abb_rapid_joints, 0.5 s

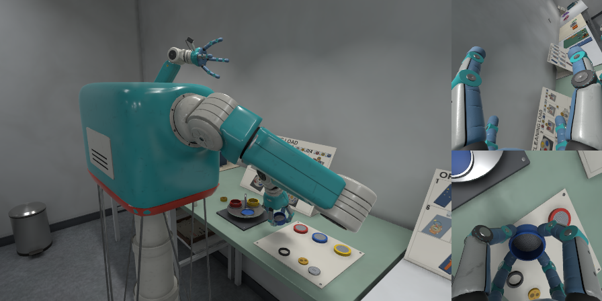R joints 35 53 -62 128 -147 79 -24, 371 -208 70, 38 9 -92, 20 -98 -1, 42, tips 0 -27 123, 28 0 123, 0 29 123, -28 0 123. L joints 53 57 3 113 -71 60 -94, 432 189 614, 37 -93 -7, -93 -37 5, 126, tips 0 73 123, 73 0 123, 0 -73 123, -73 0 123. Torso joints 577. Base. Camera -322 -719 532, 64 73 -26, 75 -66 0
T_ROB_R: MoveAbsJ [34.5,52.9,-62.5,127.7,-147.2,79.3,-23.8], vmax, fine, tool0;
T_ROB_R: g_MoveTo 42.2;
T_ROB_R: Set_thumb [0.0,-27.0,123.1];
T_ROB_R: Set_index [28.1,0.0,122.8];
T_ROB_R: Set_middle [0.0,28.6,123.2];
T_ROB_R: Set_ring [-27.7,0.0,122.7];
T_ROB_L: MoveAbsJ [52.5,57.2,2.6,113.2,-71.1,59.8,-93.7], vmax, fine, tool0;
T_ROB_L: g_MoveTo 126.1;
T_ROB_L: Set_thumb [0.0,72.7,123.1];
T_ROB_L: Set_index [72.8,0.0,123.1];
T_ROB_L: Set_middle [0.0,-72.8,123.1];
T_ROB_L: Set_ring [-72.8,0.0,123.1];
Set_torso [576.9];
Set_base [0.0,0.0,0.0];

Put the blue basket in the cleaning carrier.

T_ROB_R: MoveAbsJ [46.7,32.4,-62.5,112.8,-129.1,92.6,-22.3], vmax, fine, tool0;
T_ROB_R: g_MoveTo 27.4;
T_ROB_R: Set_thumb [0.0,-15.6,119.4];
T_ROB_R: Set_index [14.9,0.0,118.4];
T_ROB_R: Set_middle [0.0,12.0,117.5];
T_ROB_R: Set_ring [-12.5,0.0,117.4];
T_ROB_L: MoveAbsJ [52.5,57.2,2.6,113.2,-71.0,59.8,-93.7], vmax, fine, tool0;
Set_base [0.1,0.0,0.0];
